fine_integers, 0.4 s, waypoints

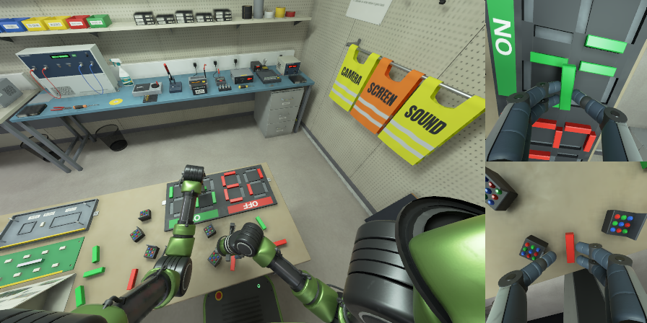R 260 5 862, 0 0 -100, -22 -98 0, 29, tips 0 -23 145, 12 23 147, -12 23 147. L 600 120 860, 0 1 -100, 99 15 0, 13, tips 0 15 145, 12 -15 146, -12 -15 146. Base. Camera 108 -15 1626, 64 -12 -76, -19 -98 0
25959,538,86225,31184,-3463,73,2919,0,-2350,14509,1151,2286,14677,-1151,2272,14695,59979,11959,85969,-20403,-23784,-58,1309,0,1529,14478,1151,-1480,14626,-1151,-1501,14634,0,0,0

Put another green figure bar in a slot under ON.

23536,15,84971,31139,-3869,38,2915,0,-2402,14506,1152,2298,14671,-1152,2230,14648,60742,10215,83936,-21561,-22895,2,7,0,499,14106,1151,-590,14322,-1151,-672,14343,-1,-7,-1
